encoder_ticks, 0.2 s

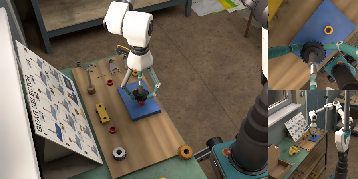R joints 119 33 -117 99 -72 75 41, 511 -75 88, 0 0 -100, -95 -32 0, 51, tips 0 -32 199, 28 16 199, -27 16 199. Torso joints 291. Base. Camera 675 654 911, -13 -67 -73, -97 23 -4
3405,2420,718,3177,1232,2899,2511,51,0,-32,199,28,16,199,-27,16,199,291,0,0,2048

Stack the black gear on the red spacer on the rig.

3379,2418,707,3183,1206,2872,2521,36,0,-19,196,9,4,194,-9,6,194,291,0,0,2048
